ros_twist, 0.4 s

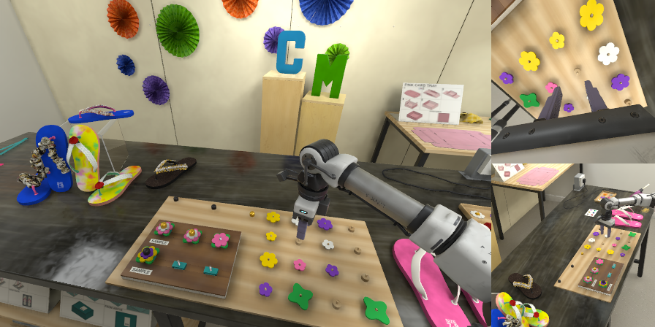R 698 21 92, 0 0 -100, 99 -17 0, 44. Base. Camera 254 30 555, 80 29 -53, 34 -94 0

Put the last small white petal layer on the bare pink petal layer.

twist: {linear: {x: 0.053, y: -0.157, z: -0.054}, angular: {x: 0.00, y: 0.00, z: 0.23}}
gripper: {position: 0.044}
cmd_vel: {linear: {x: 0.000, y: 0.000}, angular: {z: 0.000}}
